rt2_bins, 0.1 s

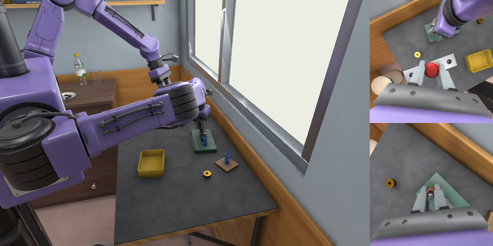R 628 65 54, 30 17 -94, 49 -87 0, 18. L 532 181 187, 22 -30 -93, -82 -58 0, 33. Base. Camera 143 -639 558, 43 75 -50, 86 -50 -2

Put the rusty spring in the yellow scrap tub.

0 128 128 134 128 128 128 221 128 128 128 128 128 128 194 128 128 128
